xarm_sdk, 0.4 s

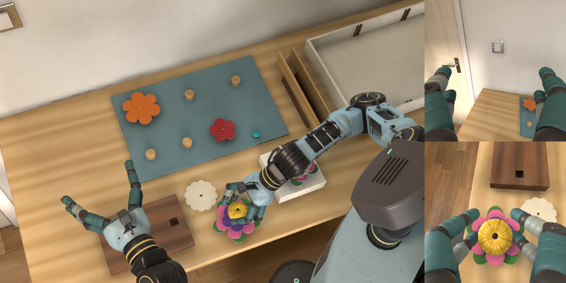R 364 10 101, 31 55 -78, 87 -50 0, 39, tips 19 -28 131, 19 28 131, -19 30 131, -19 -30 131. L 538 246 472, 93 -37 -7, -37 -93 -1, 112, tips 19 66 131, 19 -66 131, -19 -66 131, -19 66 131. Base. Camera 150 486 1476, 24 -39 -89, -82 -56 3
right.set_servo_cartesian([364.0, 9.7, 101.3, -179.8, -39.1, 60.0])
right.set_gripper_position(300)
right.move_thumb(18.6, -28.1, 131.3)
right.move_index(18.6, 27.5, 130.9)
right.move_middle(-18.6, 30.1, 131.3)
right.move_ring(-18.6, -30.4, 131.3)
left.set_servo_cartesian([537.8, 246.0, 472.3, -173.0, -85.9, -28.6])
left.set_gripper_position(850)
left.move_thumb(18.6, 66.1, 131.0)
left.move_index(18.6, -66.2, 131.0)
left.move_middle(-18.6, -66.2, 131.0)
left.move_ring(-18.6, 66.2, 131.0)
base.move(0.0, 0.0, 0.0)

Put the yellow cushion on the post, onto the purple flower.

right.set_servo_cartesian([364.0, 10.0, 76.0, -179.8, -39.1, 60.1])
right.set_gripper_position(304)
right.move_thumb(18.6, -28.4, 131.5)
right.move_index(18.6, 28.2, 131.1)
right.move_middle(-18.6, -0.9, 121.3)
right.move_ring(-18.6, 0.7, 121.3)
left.set_servo_cartesian([537.8, 246.0, 472.3, -172.0, -85.9, -29.5])
base.move(0.1, -0.1, 0.0)
